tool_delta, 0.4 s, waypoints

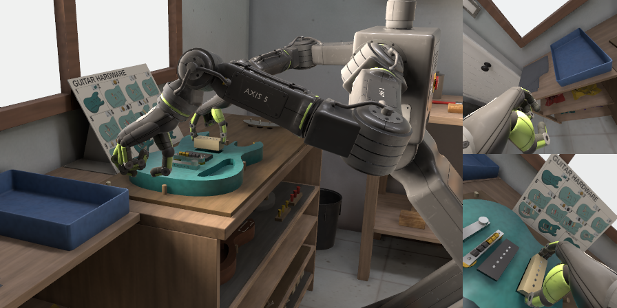R -61 402 1481, 1 100 0, -92 1 40, 75, tips 15 1 125, 23 92 125, 6 92 125, -10 42 56, -22 42 51. L -150 311 861, 0 100 0, 100 0 -2, 11, tips 17 -28 106, 17 -65 108, 7 -44 74, -10 -40 66, -21 -39 59. Base. Camera 496, 0 29 96, 100 -1 0

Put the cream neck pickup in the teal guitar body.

R499500501500500500485t501522500i499489500m499490499r500499501l500500500 L500500500t500500500i500500500m500500500l499500500 B500500500
